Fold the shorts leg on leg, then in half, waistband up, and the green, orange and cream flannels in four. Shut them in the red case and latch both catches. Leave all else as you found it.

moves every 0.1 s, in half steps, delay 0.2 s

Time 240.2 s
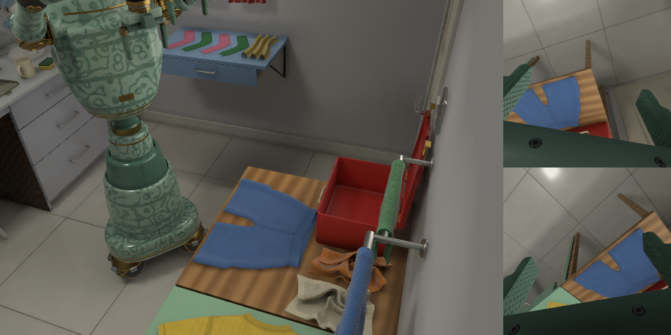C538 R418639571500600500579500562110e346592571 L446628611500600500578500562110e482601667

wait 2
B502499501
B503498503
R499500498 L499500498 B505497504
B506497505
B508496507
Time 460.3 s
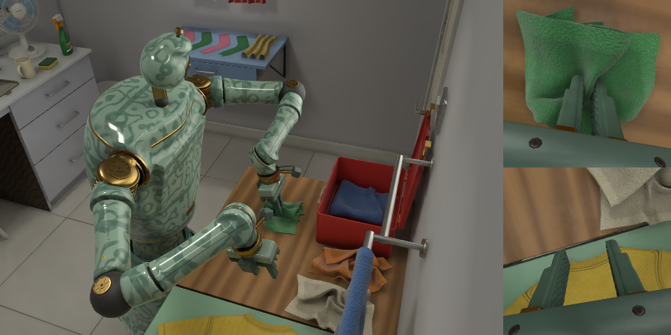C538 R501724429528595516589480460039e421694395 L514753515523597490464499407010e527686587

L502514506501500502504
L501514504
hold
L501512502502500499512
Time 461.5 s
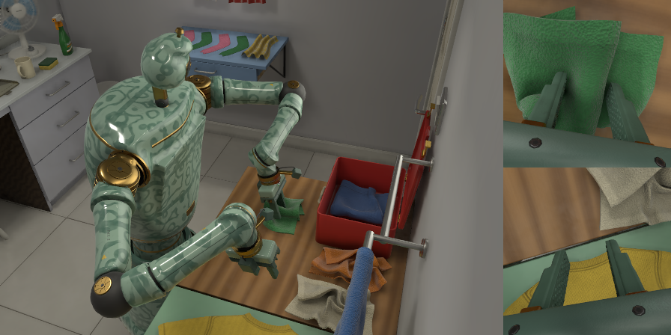C538 R501724429528595516589480460039e421694395 L514754516523597491464500407043e527687587

hold
L501506504498500501515
hold
L501506502499500503515
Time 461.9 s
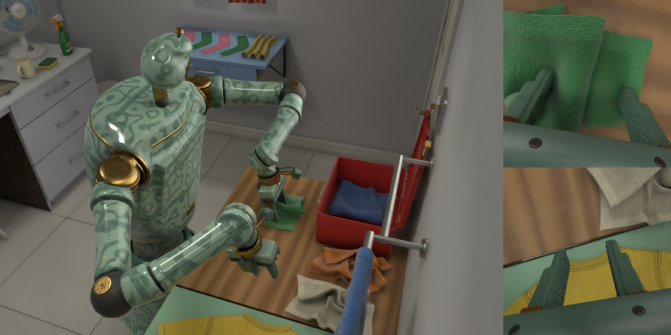C538 R501724429528595516589480460039e421694395 L514754516523597491464501407071e527687587

hold
hold
hold
hold
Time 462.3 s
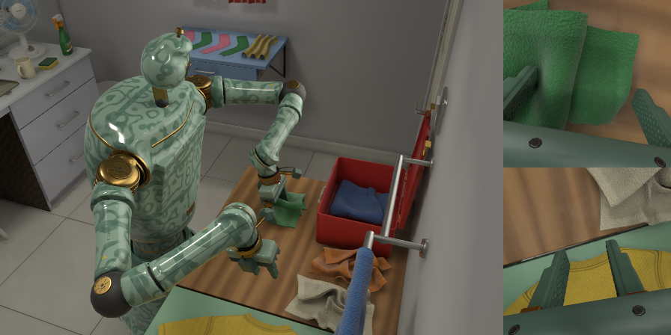C538 R501724429528595516589480460039e421694395 L514754516523597491463500407100e527687587

L499496503
L499482503
L500470500
L500464500500502500494
L501464502500514500500
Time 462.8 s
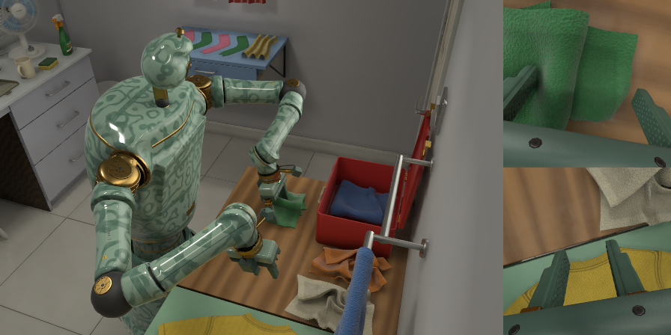C538 R501724429528595516589480460039e422694395 L514751516522597491464500407100e527685587

L504468505501526502491
L508472510503532501500
L511470513503532501494
L511470515503532501500
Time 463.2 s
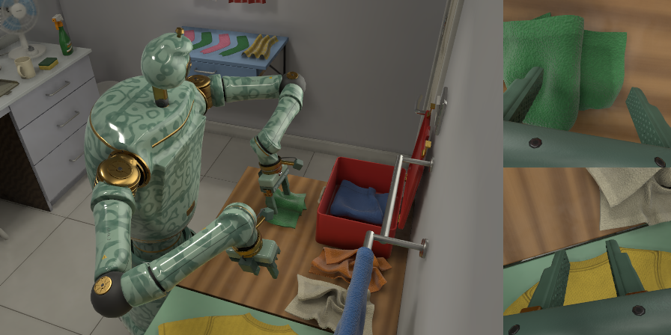C538 R501724429528595516589480460039e421694395 L515744517521597489451500413088e527681590

L514472518503530501494
L516474522503528501500
L518472523503526501493
L518474523503526501500
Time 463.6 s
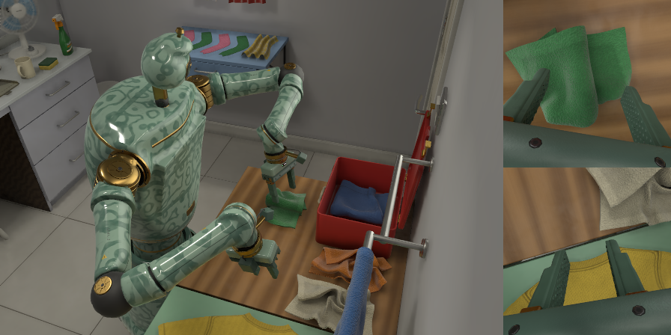C538 R501724429528595516589480460039e421694395 L518738520517598486432502427076e526676597

L516478524503524501494
L516480522503522501500
L515482520503520501494
L513484519503518501500
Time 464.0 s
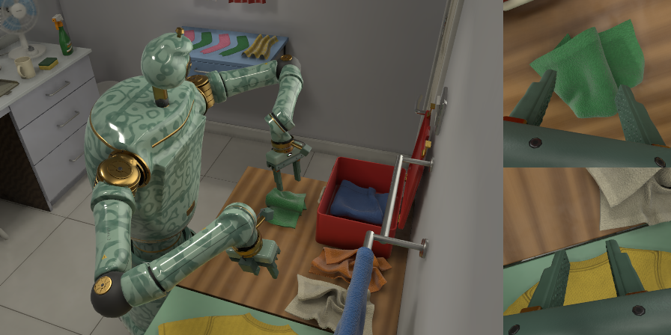C538 R501724429528595516589480460039e421694395 L522732526513598485419502442063e524672605

L511486515502518499493
L508492510502516499500
L504496507501514502500
L501496504501508502500
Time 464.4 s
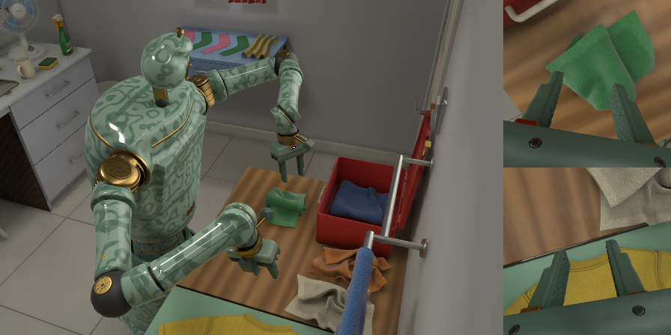C538 R501724429528595516589480460039e421694395 L525729529510598485411502454050e522670610

hold
hold
L500500500
R499500503 L500500500500500500497
R501500510 L501500502500504500500
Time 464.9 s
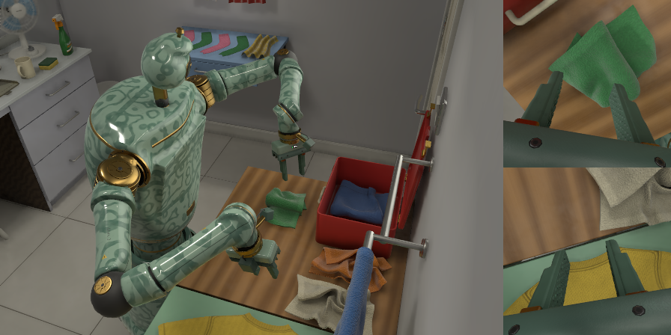C538 R501724429528595516589480460039e421694395 L525728530509598485409502459050e522669611

R503500522501500502500 L501500504500510500500
R506502538501500504500 L504502505499514498500
R511506553501500504497 L505504509499516498497
R514506569 L506506511500518500500
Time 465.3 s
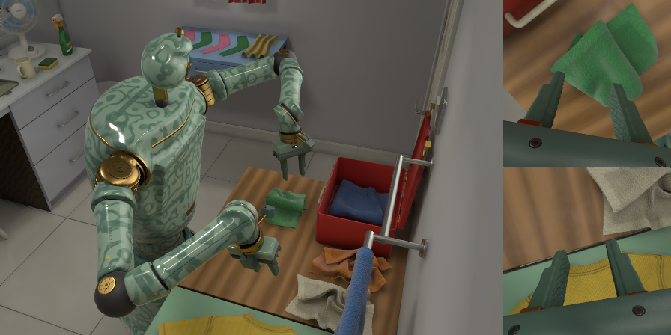C538 R502724433527595516590481460039e423694396 L525729530508599485407502464047e522669611

R516508581501498504497 L508506512500518500497
R517510589501498504500 L508506512500520500500
R519510595501498504500 L508508512500522500500
R521512596501498504500 L509508514500522500500
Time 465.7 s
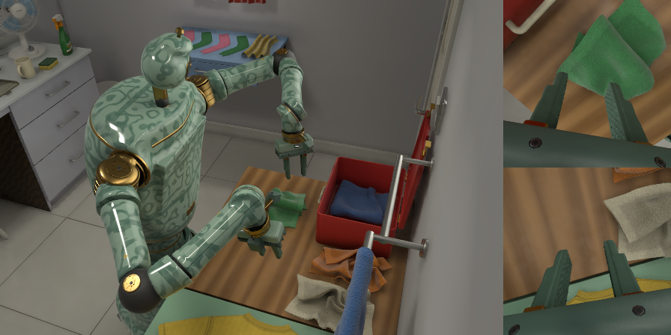C538 R505726449524596517590484460035e434697399 L527730533506598484403502477041e521670613

R521514596502500506500e576518551 L509510514500522500496
R522514592502500506500e571518555 L510510511500522500500
R520514586501498504497e562512553 L509510510500522500500
R520514573501498504500e552510550 L507510508500522500500
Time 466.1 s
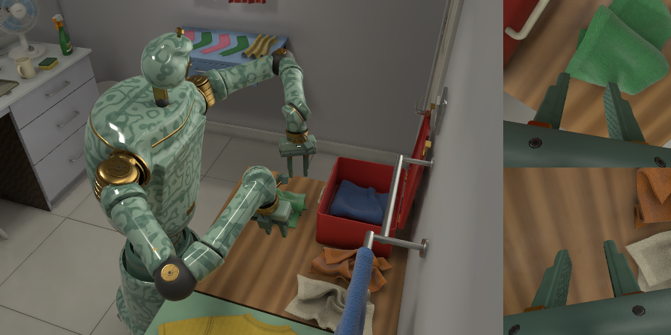C538 R510729471520596518591488461035e451700408 L530732535503598483400502494037e520671616

R519516563501498504496 L504512507500520500496
R518522553501498504500 L506516504500518500500
R518528547 L505520503500516500500
R519536544503500501500 L505528503500514500500
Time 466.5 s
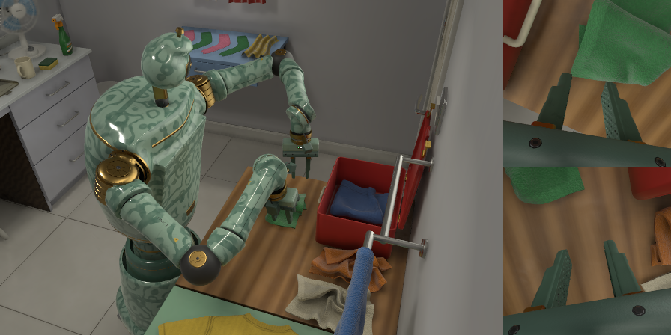C538 R515733486516597519592492462035e463702420 L531735537500598483401502510033e519672618

R521542544503500503500 L505534503500514500500
R522544541501498504500 L505536503500516500500
R519544538501498504500e515514533 L505536503500516500497
R517542532e511512526 L504532501500514500500
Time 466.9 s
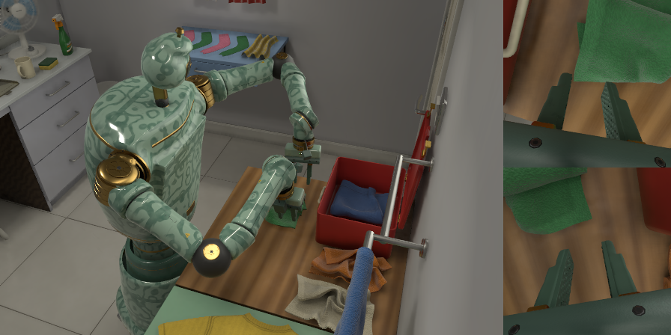C538 R519742496513597520593495462031e469706429 L533742537498599483403502522033e520675617

R514538525503500501497 L503528501500512500500
R510528518 L503522501500512500500
R506516513501500502500 L502514499498510501500
R504506505 L500506500
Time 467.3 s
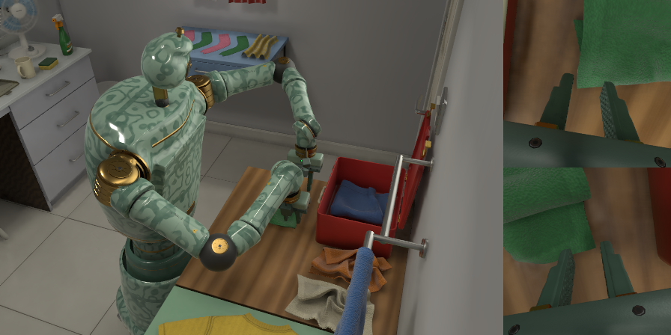C538 R523751503511597521593498463028e471709435 L534749538496599483405501533030e521678616

hold
hold
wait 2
R498502501 L498502501
R498508501 L498506501
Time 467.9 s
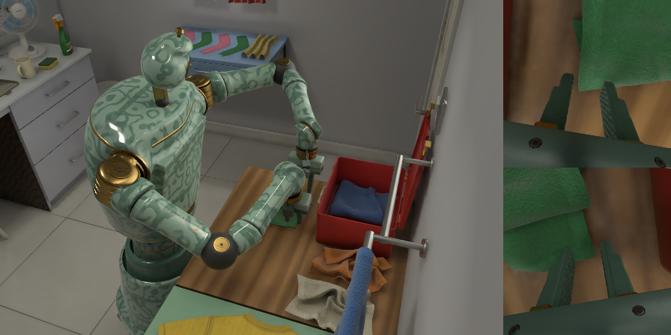C538 R524753504510597521593498463028e472710437 L534751538495598483407501535030e521680616

R498512501 L499512503
R498514501 L501516502
R498518501 L501518502
R497518499 L498518501
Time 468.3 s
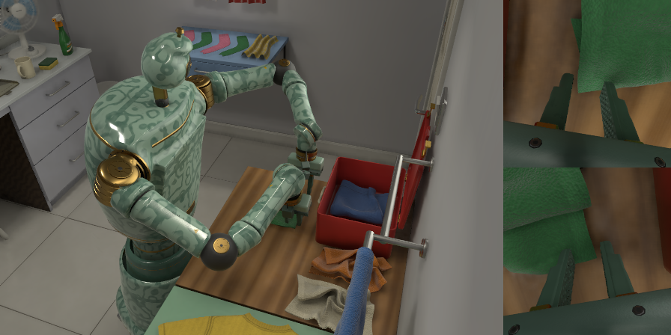C538 R524755504510597521593498463028e472711438 L534753538495598483407501535030e521680616

R498512501e498498494 L498514501
R498508501e500492494 L498508501e501496496
Re499496496 Le501494497
hold
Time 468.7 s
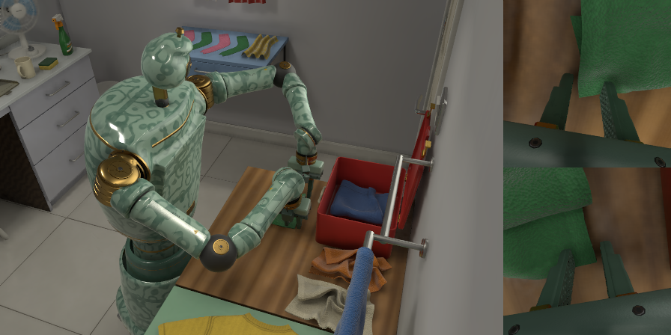C538 R524758504510597521593498463028e471712437 L534756538495598483407501535030e521682615

hold
hold
R496506501500500500496 L498502501500502500494
R494506502500500500491 L496502501500502500490
R494506502 L495500504
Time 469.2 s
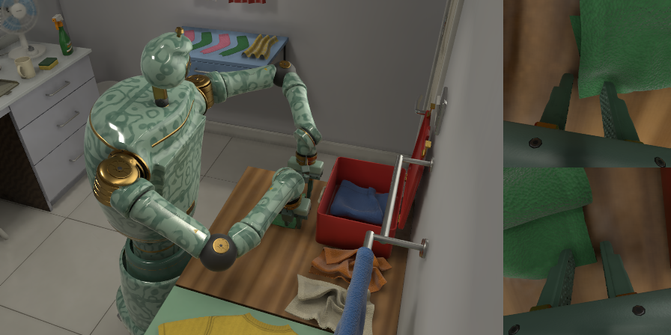C538 R523758504510597522593498463028e471711437 L534756538495598483406501535029e521682615

R496506501500500500496 L495502504502500499496
R494506502 L494502502
R494506502500500500495 L494500502500498500495
R492506503 L494500502
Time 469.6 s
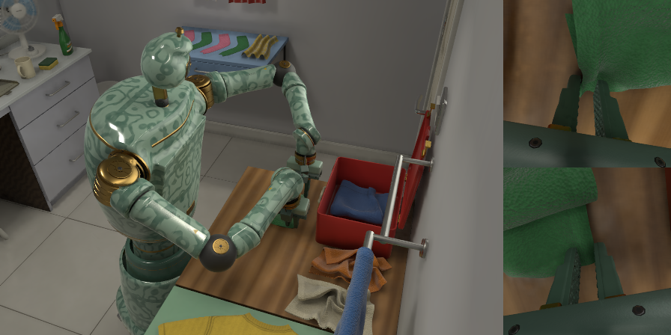C538 R523758504510597522593498463016e471712437 L534756538495598483407501536016e521681615

R492506503500500500497 L496502501500500500497
R492506501 L494502502
R494506500500500500495
R494506502 L495502504
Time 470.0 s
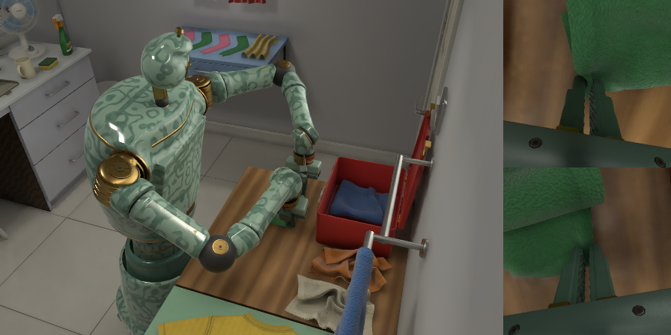C538 R522758505511597522593498463007e471712436 L533756539495598483407502536007e521681616

R494506502
L496502501
hold
hold
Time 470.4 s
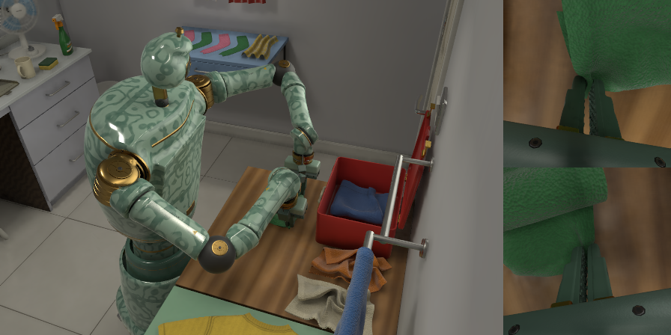C538 R521758505511597522593498463004e471712436 L532756539495598483407502536007e521681616

hold
R492498496 L498494501
R489488491498500501500 L496484499499500498500
R484474484 L493470498499500498495
R479458480499500498500 L492458496499500498500
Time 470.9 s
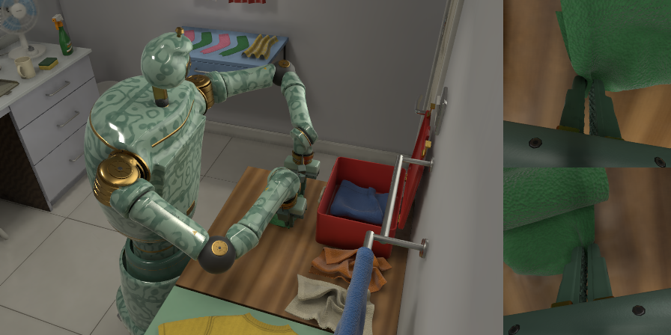C538 R520757505511597522593498463004e470712436 L532756539495598483407501536006e520681617

R474448473 L492448494
R471446470499500498500 L490444495499500498500
R473444469 L488444496
R475442468497500499500 L487444494499500498500
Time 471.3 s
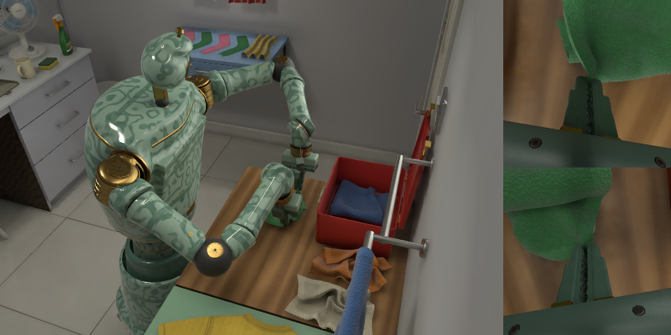C538 R516749500512597521593496463003e469708430 L530747538497598483407503536003e520677618

R474442466497500499500 L488444489499500496500
R474442464 L484442484
R471438463499500498500e479470469 L480438479499498498500
R470436459e477468468 L479434475
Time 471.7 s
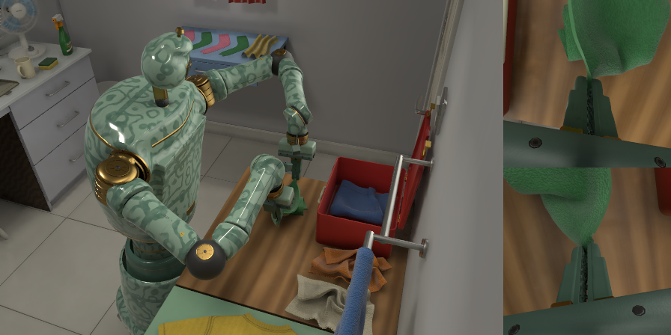C538 R511736493514597520593494463003e466700422 L527735537499598482407506536003e519672618

R471434457e477462468 L478434471499500498500
R474436458497500499500 L479436467
R476438459 L481438466499500498500
R480442458499500498500 L481440468
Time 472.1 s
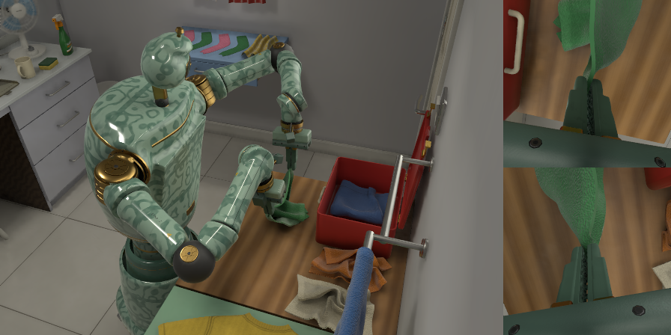C538 R504722484516597520592493462003e460693414 L523721532501598481407507535003e519664614

R482444459 L485442467497500499500
R482446459 L486446465
R482446459 L486448463499500498500
R482446459499500498500 L485446461e493458460
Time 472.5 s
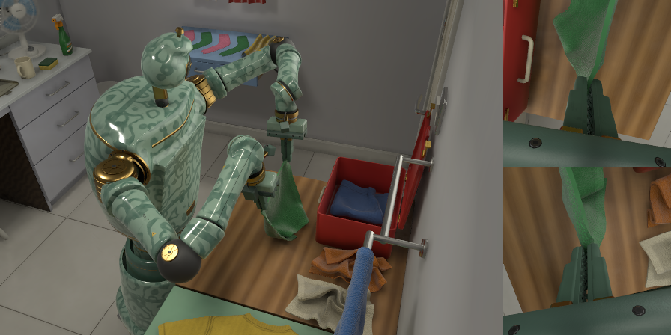C538 R500709475517597519592491462003e454684408 L519707524502598481407508535003e520657607

R484450463 L486450463499500498500e493464466
R487456468 L487456468
R492468477 L491470478
R493480485 L495480485
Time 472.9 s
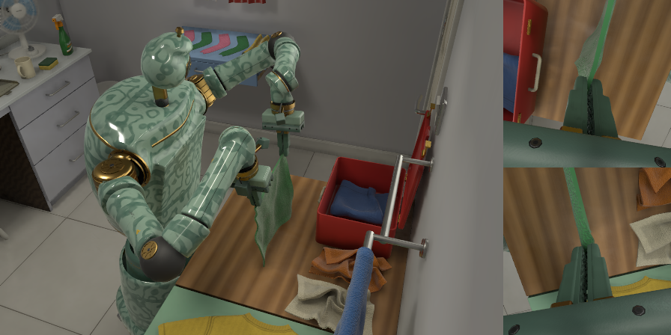C538 R496697466518596519592490463003e447677404 L516696516503598481407509535003e519649599

R496490493 L496488493
L497496499
R500500500 L500500500499500498500
hold
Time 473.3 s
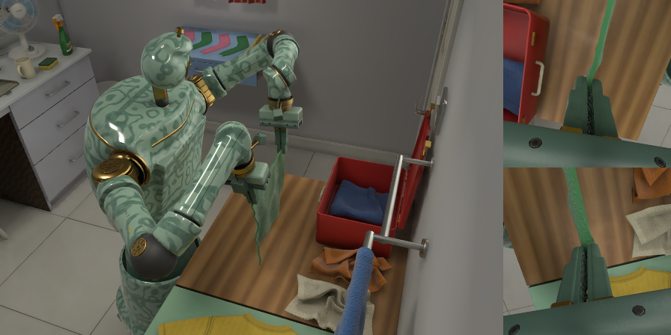C538 R495693462518596519592490462003e444674402 L514691512503598481407509535003e518646595

R498500501499500498500
hold
hold
hold
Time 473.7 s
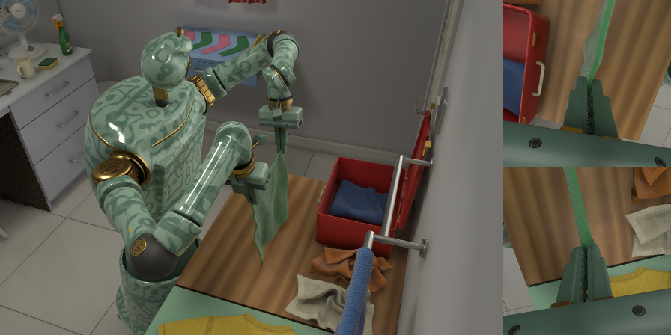C538 R495693462518596519592490463003e444674402 L514691512503598480407510535003e518646595

hold
hold
hold
hold
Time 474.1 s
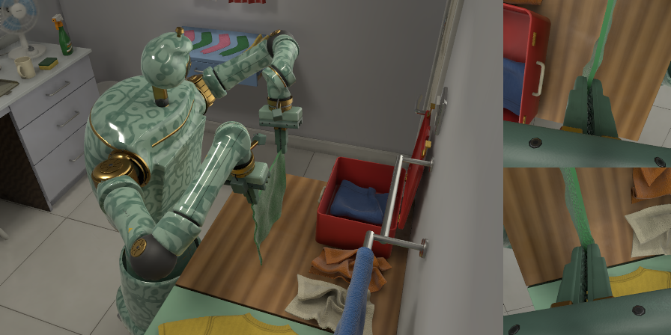C538 R495693462519596519592490462003e444674402 L514691512503598480407510535003e518646595

hold
hold
hold
hold
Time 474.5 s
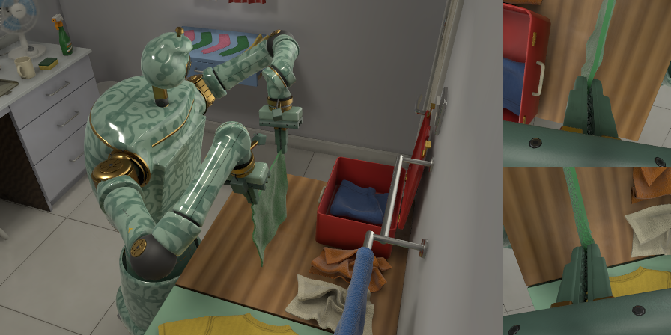C538 R495693462519596519592490462003e444674402 L514691512503598480407510535003e518646595

hold
hold
hold
hold
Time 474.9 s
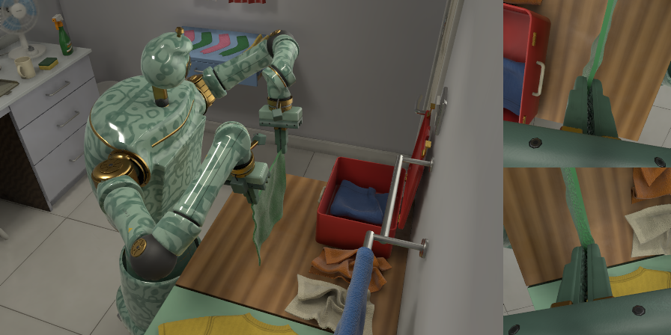C538 R495693462519596519592490463003e444674402 L514691512503598480407510535003e518646595

hold
hold
hold
hold
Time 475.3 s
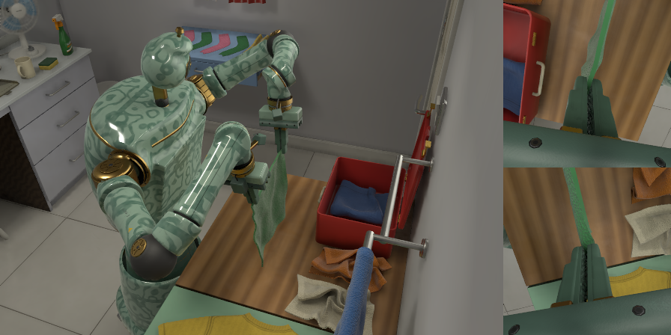C538 R495693462519596519592490463003e444674402 L514691512503598480407510535003e518646595

hold
hold
hold
hold
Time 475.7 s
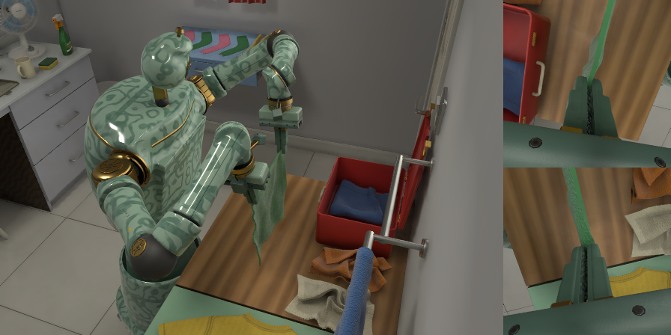C538 R495693462519596519592490463003e444674402 L514691512503598480407510535003e518646595

hold
hold
hold
hold
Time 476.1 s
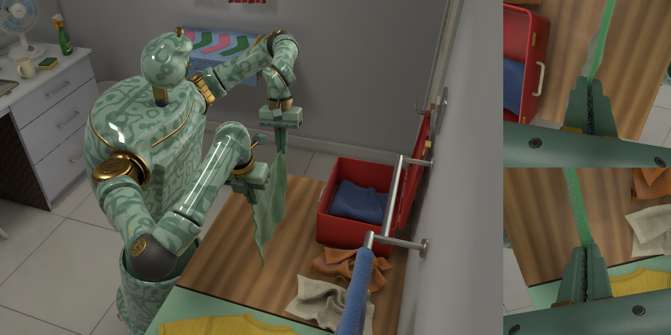C538 R495693462519596519592490463003e444674402 L514691512503598480407510535003e518646595

hold
hold
hold
R509502497 L508502497499500498500
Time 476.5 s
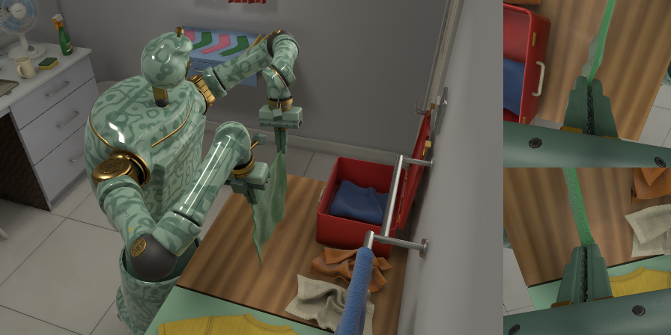C538 R495693462519596519592490463003e444674402 L514691512503598480407510535003e518646595

R518504492499500498500 L519506494
R530510488498500494500 L530512490499500496500
R535514486496500495500 L535514486496500495500
R530518488496500495500 L530516488496500495500
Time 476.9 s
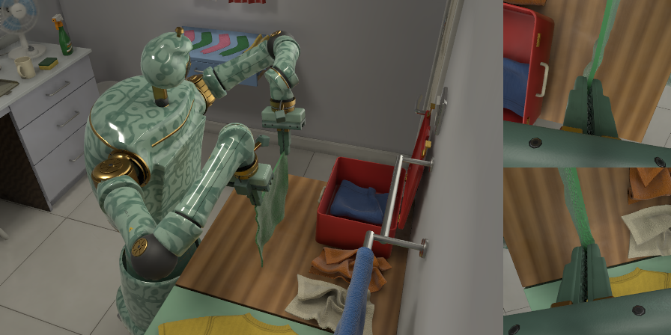C538 R498694461519596518592489463003e444674402 L517692511504598480407511535003e518647594

R521520493498500494500 L521520493498500494500
R504524499 L502524499
R487528504501500502500e497526497 L485528505501500502500
R473530509501500504500 L474530511501500504500
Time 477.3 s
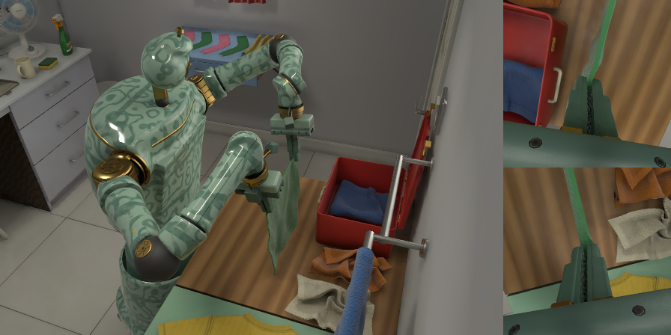C538 R504698458523596517592485463003e445676403 L523696509507597478407515535003e520649593

R468532513502500506500 L466532513501500504500
R465530514503500508500 L465530514503500508500
R463528514503500509500 L465528514503500509500
R465526514506500511500 L463526514504500511500
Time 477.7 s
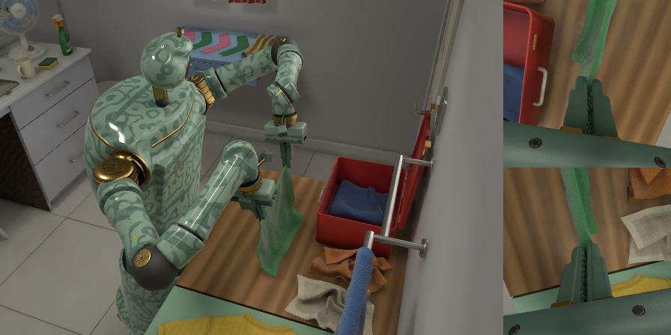C538 R498705461520596518592488463003e444682402 L517704511505598479407512535003e521653594

R463526514506500511500 L463524514504500511500
R463526514504500511500 L463526514505500509500
R465528514503498509500 L463528514505500509500
R465530514503498509500 L465530514503500509500
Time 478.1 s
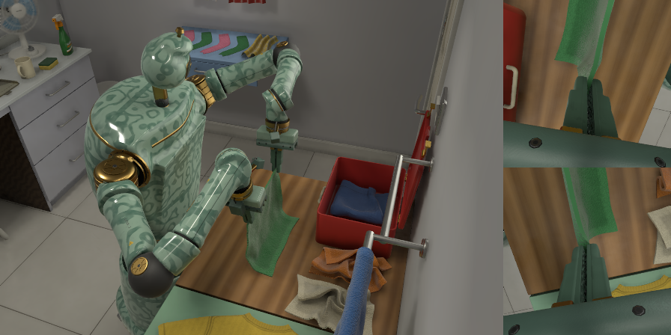C538 R490712464512597521593496462002e441686401 L510710514497598482406503535003e522656595

R465534514504500511500 L465532514503500509500
R465538514504500511500 L463538514504500511500
R463540514503500509500 L463540514504500511500
R466538513503500509500 L466540513503500509500
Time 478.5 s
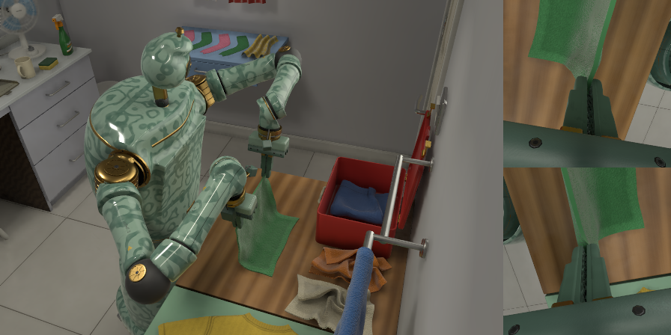C538 R482719467505597524593505463002e439690400 L502717517490598485406496535003e524661596

R470538510503500509500 L470538512503500509500
R477536508505500509500 L478536509503500509500
R487532506505500509500 L487532504505500509500
R498528501503500509500 L496528501505502509500
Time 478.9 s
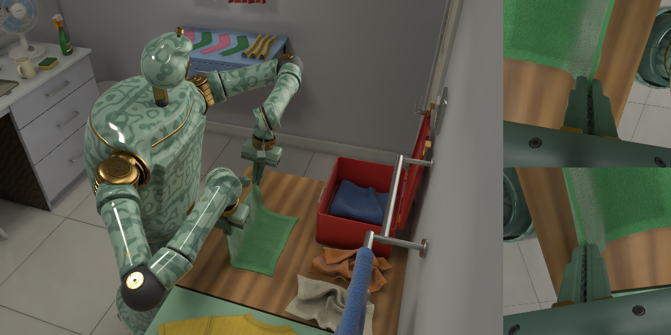C538 R475728469498596526592512463002e436696400 L495726520483598488407488535003e525667596

R508522497503500508500 L506524498503502509500
R515520495503500508500 L515520495503500509500
R520518491503500508500 L521518493503498508500
R522518491503500509500 L523520492503500508500
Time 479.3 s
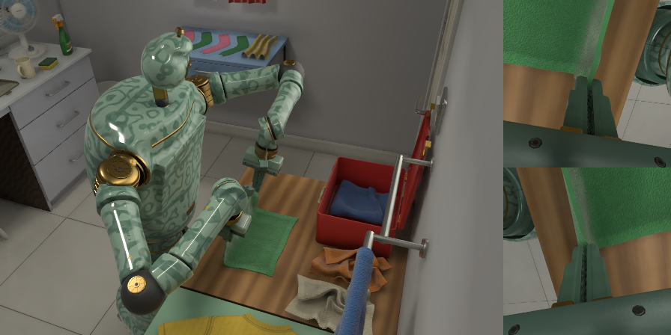C538 R476734469491595529591519464002e435699400 L495733520476597491408480535003e526672595

R525518492503500508500 L525520492503500508500
R528522489502500506500 L527522491503500508500
R530526488502500506500 L528526489503500508500
R530528488502502506500 L530528488504500505500
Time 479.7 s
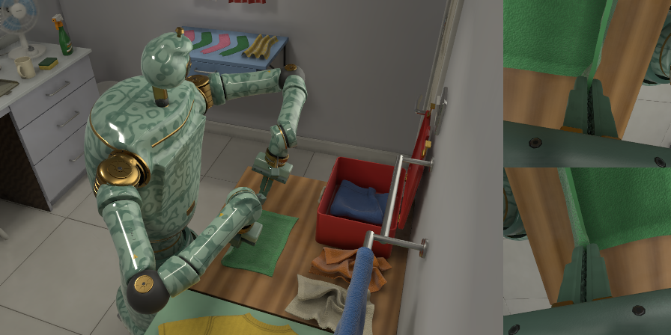C538 R481739467485594531590526464002e437701401 L501737518470595493410474534003e526675593

R530526488502502506500 L532528489504500505500
R525520492504500505500 L525522492501500504500
R517514494 L516514492501500504500
R508506497501500502500 L508506497
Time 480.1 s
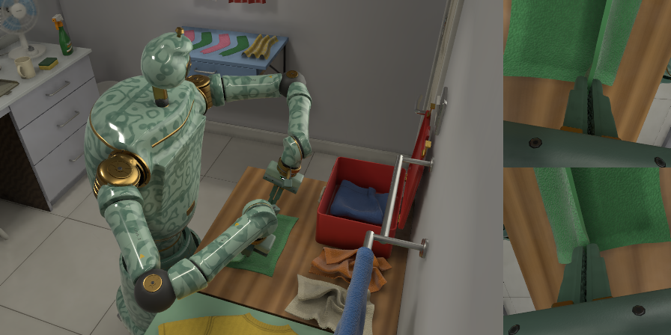C538 R488745464481592533588531464002e440702403 L508743515465593495411468534003e527679589

hold
L498500501
hold
hold
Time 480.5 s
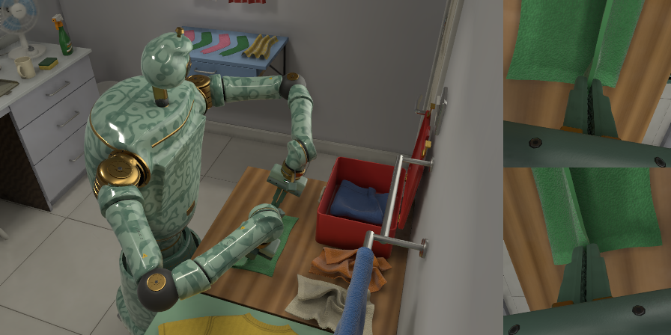C538 R490746464479592534588533465002e442703404 L509745514464593496412467533003e527680588

R504504499499500498500 L504502499499500496500
R511508496 L511506496495500491500
R517512494499500498500 L519512494494500487500
R524516490499500496500 L527518491495500485500
R528520489498500494500 L530520490495500485500
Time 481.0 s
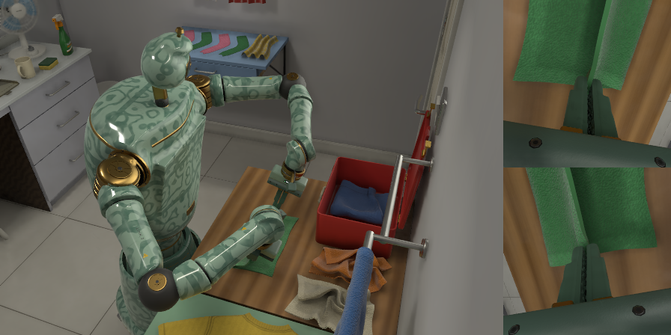C538 R491748463480592534588532465002e442703404 L511746513468594493410472534003e527680588

R530520490498500494500 L532522489492500484500
R530520490 L532520489492500484500
R527518491497500497500 L528518491494500483500
R519514494 L521514493495500485500
